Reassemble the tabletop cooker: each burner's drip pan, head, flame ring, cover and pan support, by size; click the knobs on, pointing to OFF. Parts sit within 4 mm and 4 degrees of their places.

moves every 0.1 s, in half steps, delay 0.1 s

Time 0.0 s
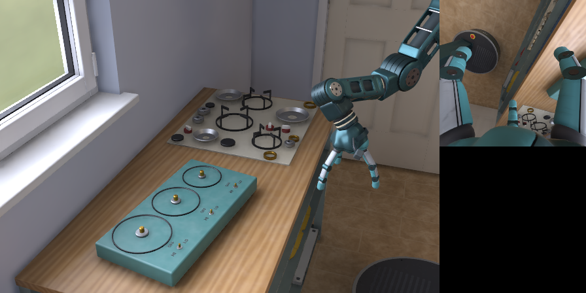C529 R583688551500600500412500547148t500416653i573542653m427542653e624630593

hold
R483498500495496506500t500506500i495497500m505497500
R454494498487490517500t500510500i493496500m507496500
R428486500481484528500t500510503i486492504m514492504
R411480503478480535500t500499500i500500499m500500499
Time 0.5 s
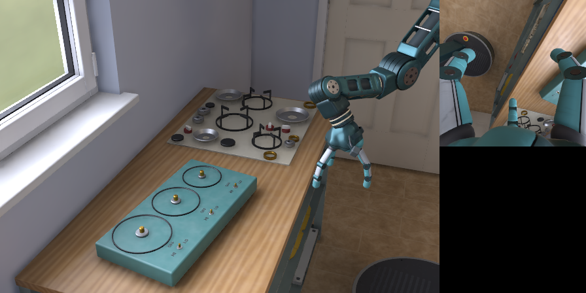C529 R574687551488599491409493541134t500425653i565537654m435538654e623629595

R396472506476474542500t500500499i499499499m501499499
R385462511476470549500t500499498
R384452520481466556500t500503499
R387446525486464557500t500513502i484490502m516490502
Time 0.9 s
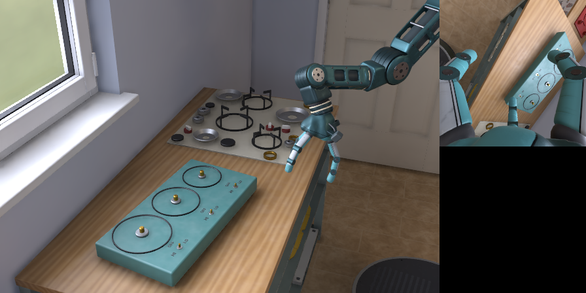C529 R548679553459586469409465524132t500425653i564537653m436537653e617627599

R396442533492462557500t500526502i467481500m533481500
R403438540496460557500t500498499i503502499m497502499
R414438545504460556500
R423440550510458555500t500485498
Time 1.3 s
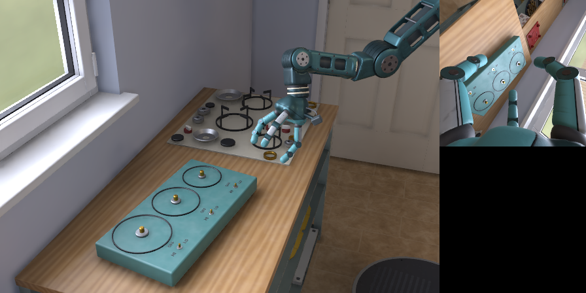C529 R526665561439563451429430499115t500431653i556532654m444532654e612624606

R432440556514458554500
R441444562520458552500
R449448566526458550500
R455452572531458547500
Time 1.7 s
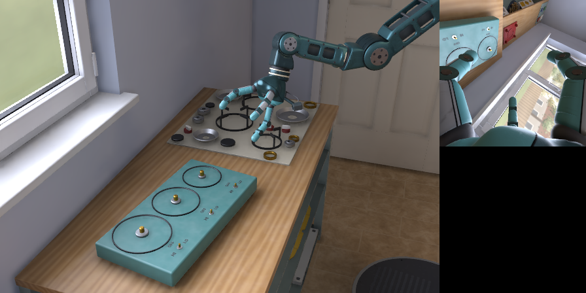C529 R512652574436546438466411469130t500426653i563537652m437537652e608621613

R464460580537460545500
R469464587542460541500
R475470592547460538500
R480476598552462534500
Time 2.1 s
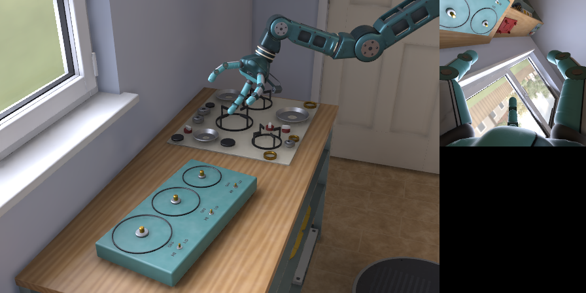C529 R505644593442547433508422438130t500426652i563537652m437537652e605617622

R484480608555464529500
R488484617559464524500
R492484626562466522500
R497486633566468517500
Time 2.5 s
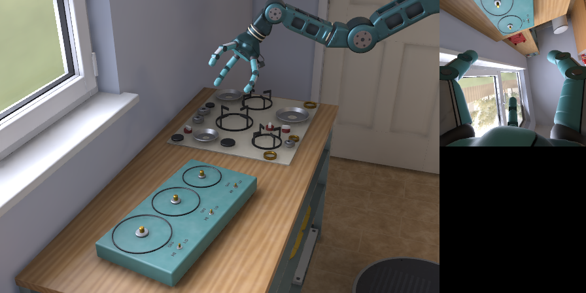C529 R503640619449565443541460418130t500426652i563537652m437537652e603614631

R501484642570470511500
R505480651573472509500
R511476659574476504500
R517468665576480500500
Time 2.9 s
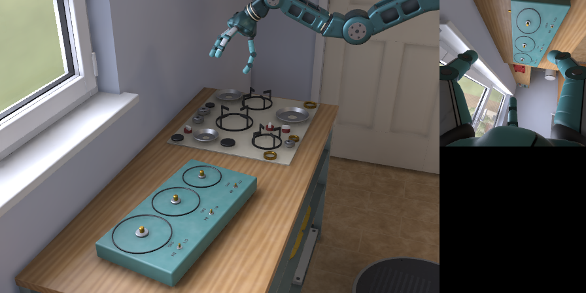C529 R504636654454585475560509421130t500426652i563537652m437537652e602610640

R522464657573482495500
R524464643566486492500
R523464621556490489500
R522464600547494491500
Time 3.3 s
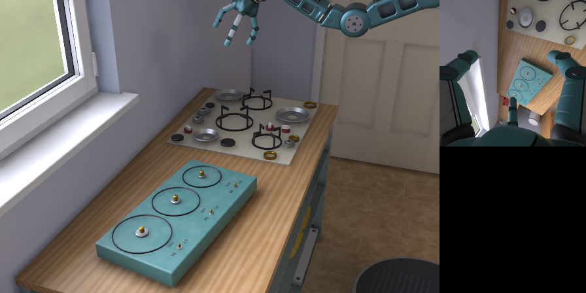C529 R510628687461591514570540441130t500426652i563537652m437537652e603607648

R516476567533496494500
R507490527
hold
R500500497
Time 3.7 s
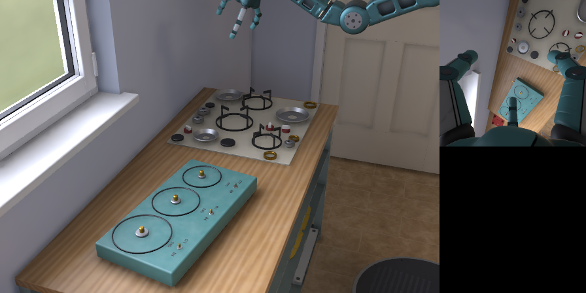C529 R512625696463589526573546448130t500426652i563537652m437537652e603607650

hold
R500504500
R500508500e499506498
R500516500e499514498
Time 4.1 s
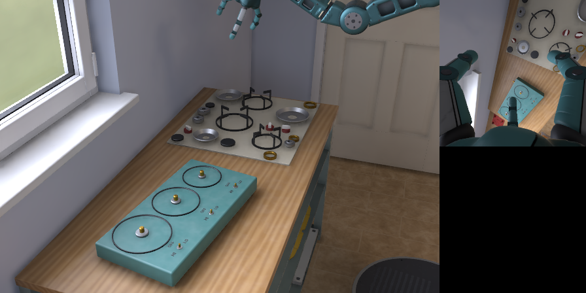C529 R512626696463589526572546448130t500426652i563537652m437537652e603608650

R500522500e499522498
R499530498e499530498
R499536498e499536498
R500542500e500540500
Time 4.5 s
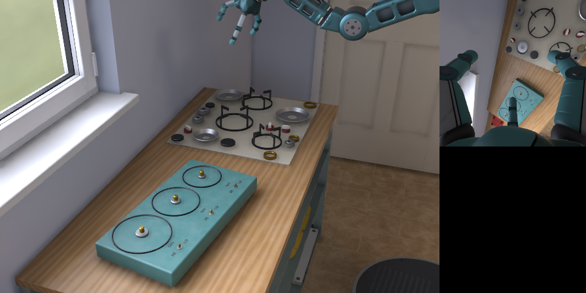C529 R512632695463589526572546448130t500426652i563537652m437537652e603614649

R501548502e502542499
R501544502e502540499
R500536500e499536498
R500534500e499536498
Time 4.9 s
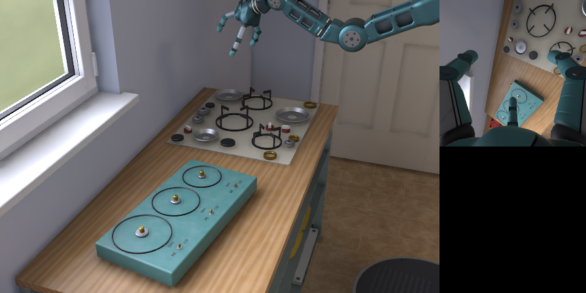C529 R512642696463589526572546448130t500426652i563537652m437537652e604623649

R500536500e499536498
R500536500e499536498
R500534500e499536498
R500538500e499538498
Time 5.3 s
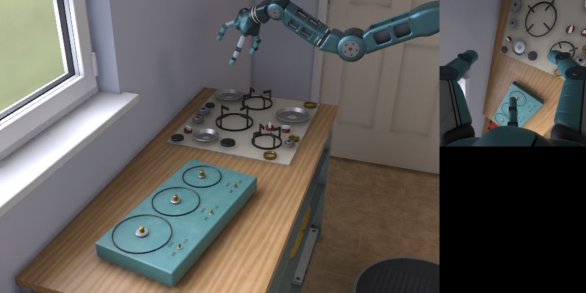C529 R512650696463589526572546448130t500426652i563537652m437537652e604631649

R500538500e499538498
R500536500e499538498
R500540500e499540498
R500540500e499540498
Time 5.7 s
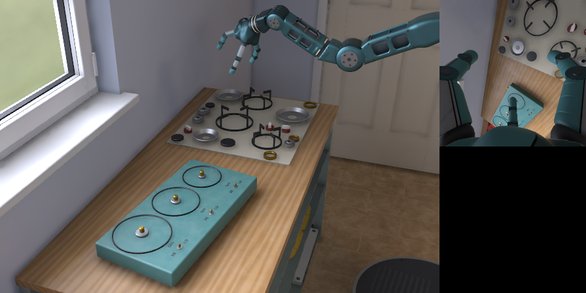C529 R512659696463589526572546448130t500426652i563537652m437537652e604640649

R502540499e499540498
R500536500e499538498
R500540500e499538498
R500538500e499538498
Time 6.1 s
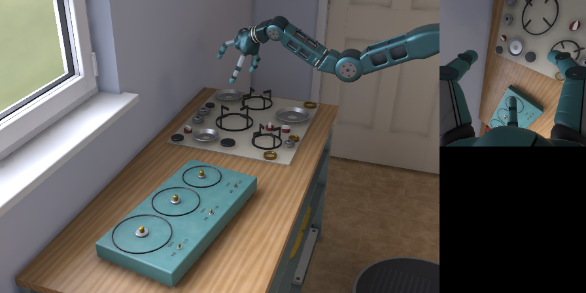C529 R512668696463589526572546448130t500426652i563537652m437537652e604648649

R500536500e499538498
R500540500e499540498
R500540500e500540500
R500538500e499538498
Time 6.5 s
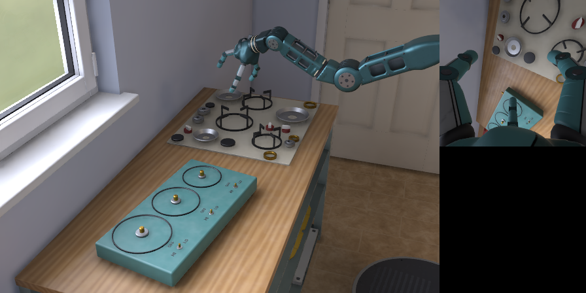C529 R512676696463589526572546448130t500426652i563537652m437537652e604657649

R500538500e500538500
R500540500e500538500
R500538500e500538500
R500538500e499538498
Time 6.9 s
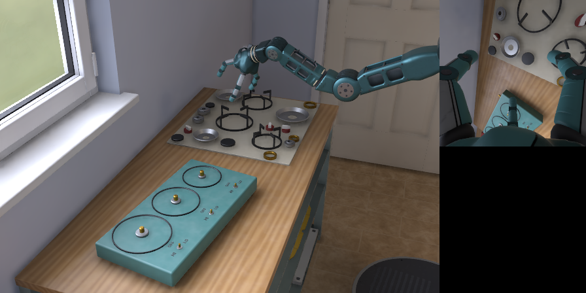C529 R512685696463589526572546448130t500426652i563537652m437537652e604666649

R502536499e499538498
R502536499e500536500
R500534500e500534500
R500534500e498534501
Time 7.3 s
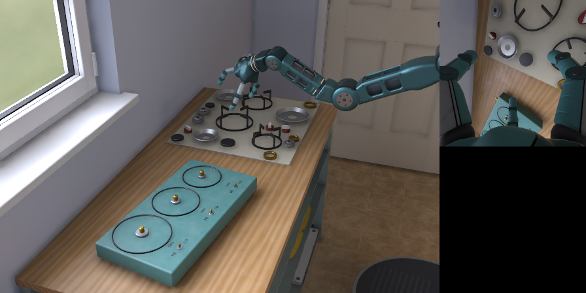C529 R512693695463589526572546448130t500426652i563537652m437537652e604674649

R500536500e498536501
R500536500e498536501
R500536500e500536500
R500536500e500536500
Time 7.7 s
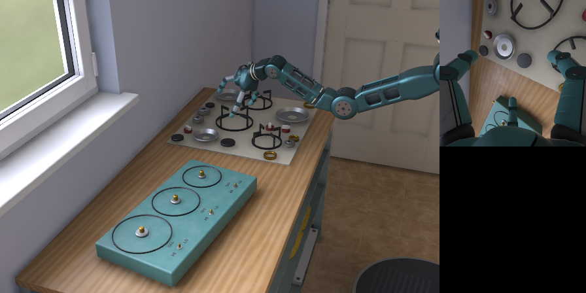C529 R512701695463589526572546448130t500426652i563537652m437537652e604682649

R500536500e500536500
R501532502e497534500
R501526502e496532501
R500518500e496526501
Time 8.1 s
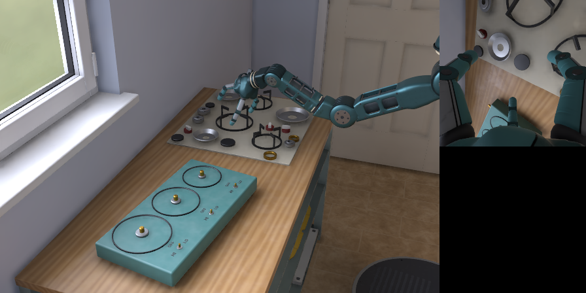C529 R512708696463589526572546448130t500426652i563537652m437537652e603690649

R500512500
hold
hold
hold
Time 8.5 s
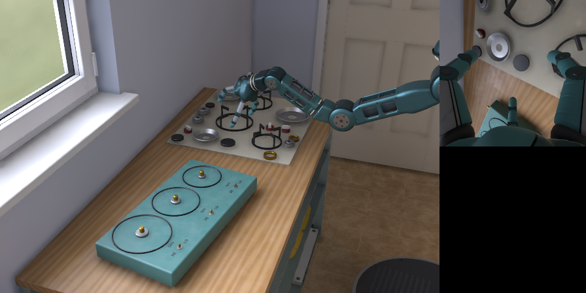C529 R512709696463589526572546448130t500426652i563537652m437537652e603691650

hold
B501500500
B510500500
B524500500
B538500500
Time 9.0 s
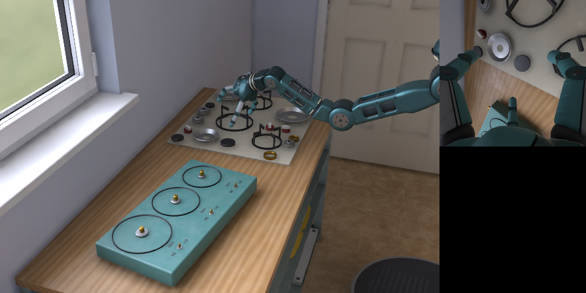C529 R509708697462589527572546448130t500426652i563537652m437537652e599691652

B549500500
B555500500
B555500500
B550500500
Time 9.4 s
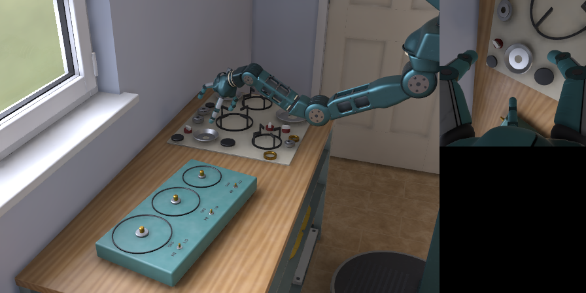C529 R487710709463589526573545448130t500426652i563537652m437537652e579691663

B541500500
B528500500
B512500500
hold
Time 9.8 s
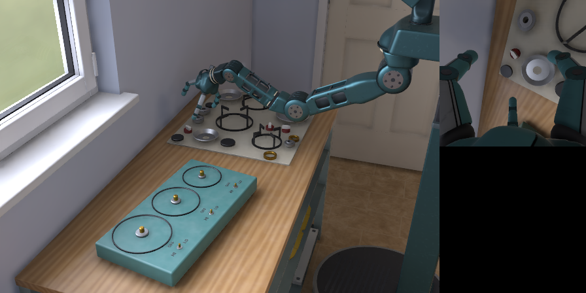C529 R475711715463589526573545448130t500426652i563537652m437537652e567691669

hold
R503496498
hold
hold
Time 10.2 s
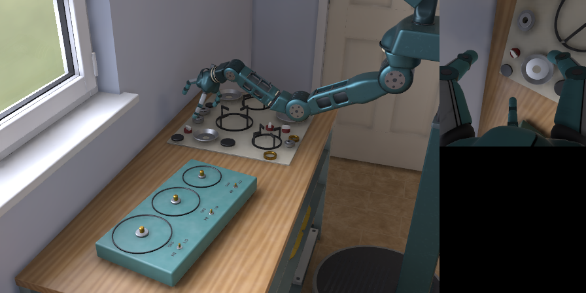C529 R477709714463589526572546448130t500426652i563537652m437537652e568691668

hold
hold
hold
hold
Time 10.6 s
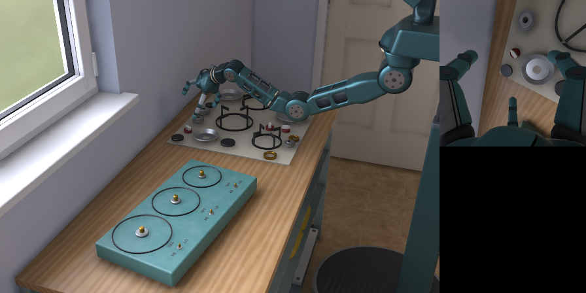C529 R477709714463589526572546448130t500426652i563537652m437537652e568691668

R502522499
R504546495
R505574494
R505590494
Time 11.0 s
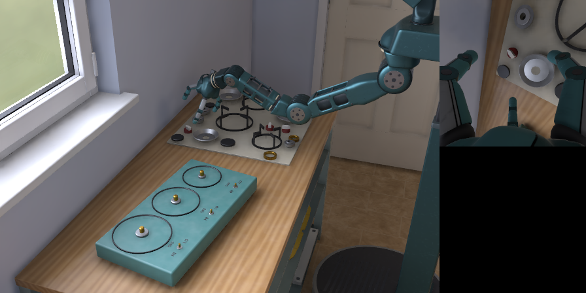C529 R477719714463589526572545448130t500426652i563537652m437537652e570696667

R504584495
R502566499
R500546500
R502530499500500500500
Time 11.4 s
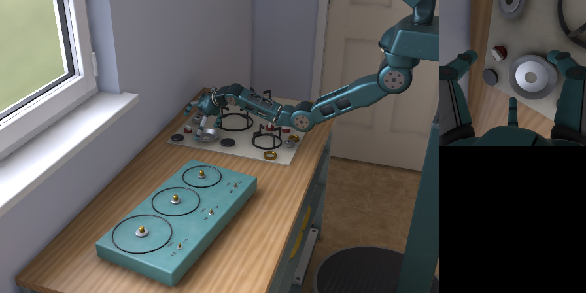C529 R478734713463589526572545448130t500426652i563537652m437537652e573701666

R502514499
hold
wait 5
Ri492496501m508496501
hold
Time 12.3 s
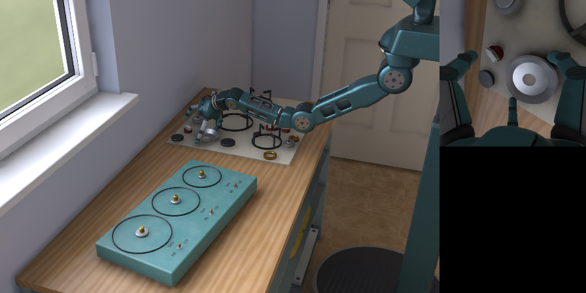C529 R478736713463589526573545448128t500426652i562536653m438536653e573701666

Ri493496501m507496501
Ri493496501m507496501
Ri491495501m509495501
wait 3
R500500500
hold
hold
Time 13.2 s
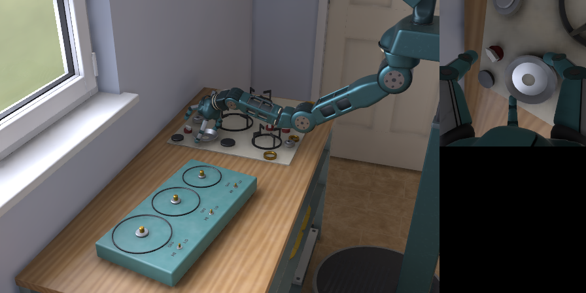C529 R478736713463589526573545448121t500426653i558533653m442533653e573701666

R500472500
R498446494
R494452460500494500500
R489476419500488500500
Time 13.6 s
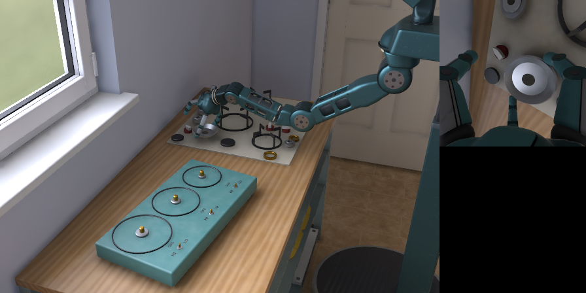C529 R477728709462589525573546450118t500426653i555532653m445532653e572700665

R485486400502484499500
R482484397500484500500
R485484397500484500500
R486486399499484498500
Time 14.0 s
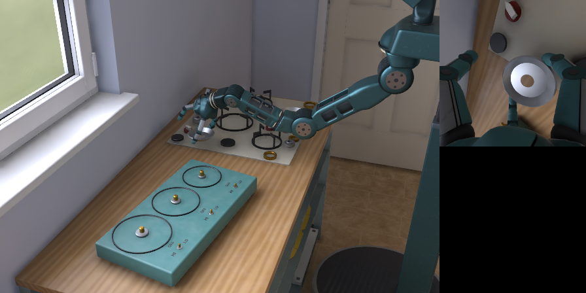C529 R473725687459589521579546459118t500426653i555532653m445532653e572703655

R488484398499484498500
R490482397500484500500
R496484395500484500500
R500484397500484500500
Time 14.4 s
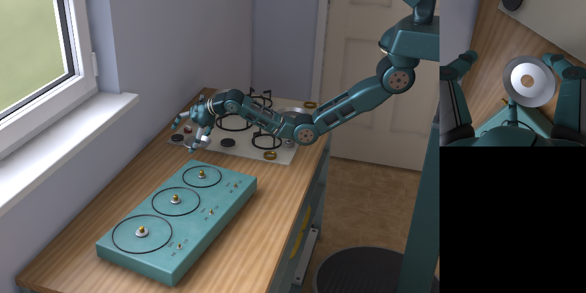C529 R471722664458589516583546469118t500426653i555532653m445532653e571704645

R504484396498482501500
R510484397497482500500
R512484397499484498500
R514484399500484500500
